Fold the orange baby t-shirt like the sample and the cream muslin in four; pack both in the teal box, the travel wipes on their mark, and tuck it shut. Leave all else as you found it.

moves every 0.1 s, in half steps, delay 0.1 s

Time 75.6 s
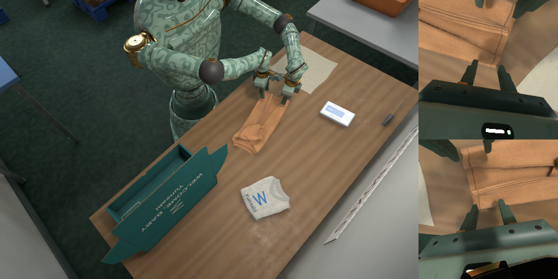C561 R546770463513599492454499411045e487685425 L570771452495600503546500589045e570720522

R509514512501510498500e504528509 L498510499499510498500
R504508507 L499506498499504498500
hold
hold
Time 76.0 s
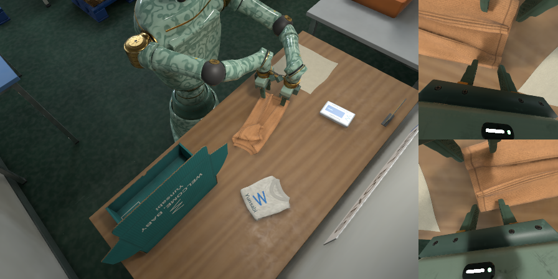C561 R548773465513599492448500415045e488690428 L570773452496600503551500586045e569722522

L498498501500500500500
L498500501
R498508499 L500506500
R498516499 L502516501
R498520499 L502520499
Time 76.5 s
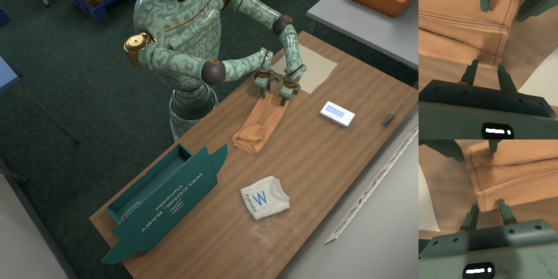C561 R548774465513599492448500414045e488691427 L570774452496600503551500586045e569722522

R499520498e498526499 L500520500500502500500
R499520498e495532497 L500520500
R498518499e495528495 L500518500
R498512499 L500510500
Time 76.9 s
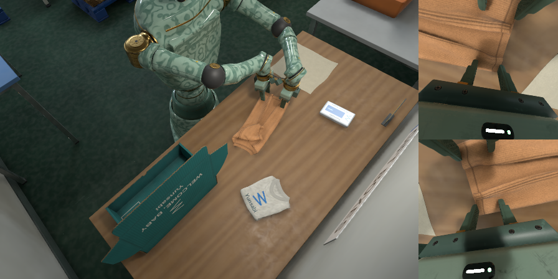C561 R548778465513599492448500414045e488696427 L570778452496600503552500585045e567724522

hold
hold
hold
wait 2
R500500500 L500502500
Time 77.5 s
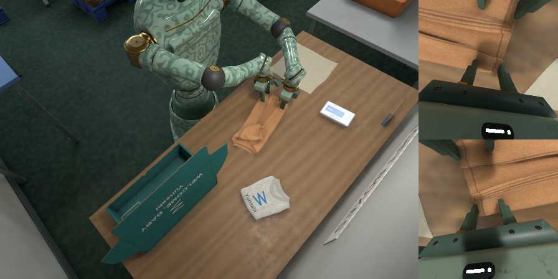C561 R548780465513599492448500414045e487698427 L571780452496600503552500585045e567725522

R500502500 L498504501
R500504500 L498506501
R500506500 L498506501
R500506500 L500506500
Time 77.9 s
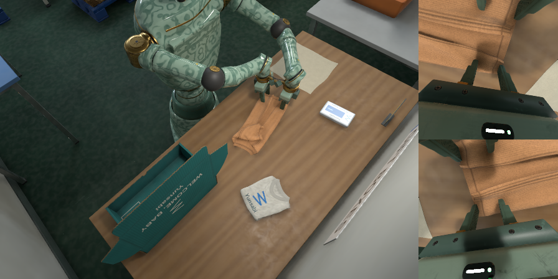C561 R548780464514599492448500414045e487698427 L570781452496600503552500585045e567726522

R500506500 L501506502
L501506502
hold
R500504500501500502493 L500506500500500500494
hold
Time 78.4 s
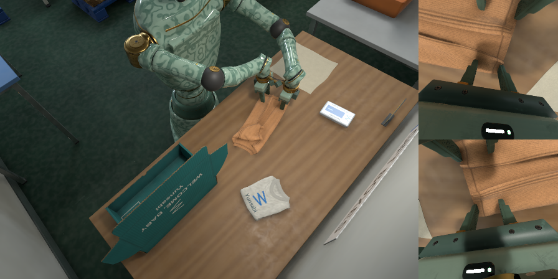C561 R548780465514599492448500414045e487699427 L570781452496600503552500585045e566726522

hold
R499506498
R499506498500500500495 L501506502501500502493
hold
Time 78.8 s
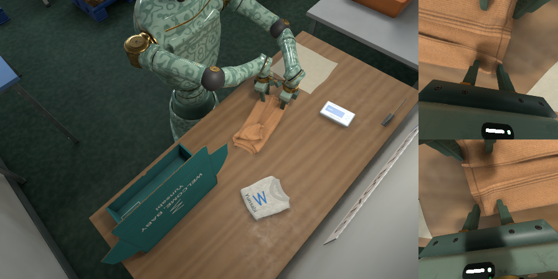C561 R548781465513599493448500414038e487699427 L570781452496600503552500585039e566726522

hold
hold
R500504500498502501493 L500504500500500500495
hold
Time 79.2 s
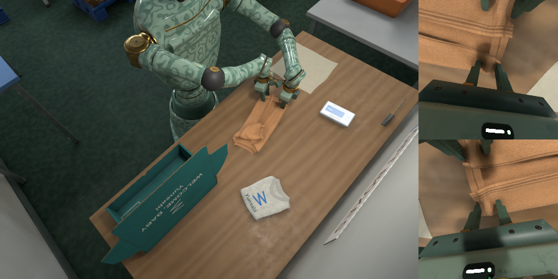C561 R548780465513599493448500414027e487699427 L571781452495600503552500585028e566726522

R500506500500500500500 L500506500
hold
R499506498500500500494 L498506501500500500493
hold
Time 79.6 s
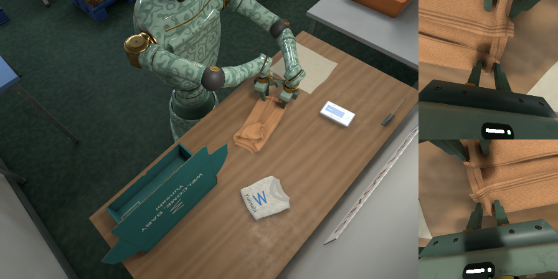C561 R548780465513599492448500414022e487699427 L570781452496600503552500585022e566726522

L501506502
hold
R500504500500500500493 L501506502500498500494
R500506500
hold
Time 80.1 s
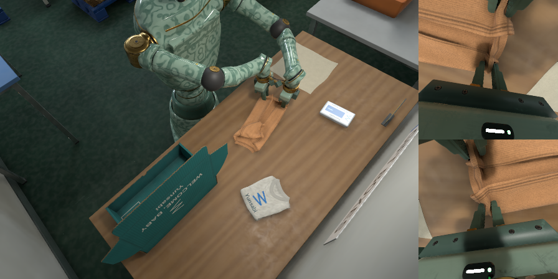C561 R548780465513599492448500414016e487699427 L570781452496600502552500585017e566726522

hold
R499506498500500500494 L501508502501500502493
hold
L501506502
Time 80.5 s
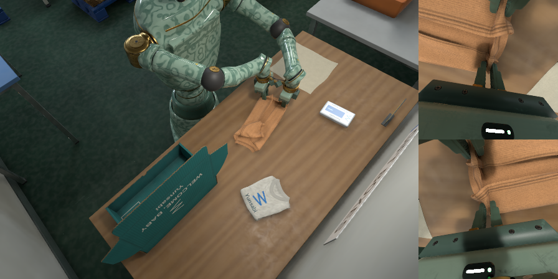C561 R548780465513599492448501414011e487699427 L570781452495600502552501585011e566726522

hold
R500506500498500501496 L501506502502500499496
hold
L501508502
L501508502500500500500
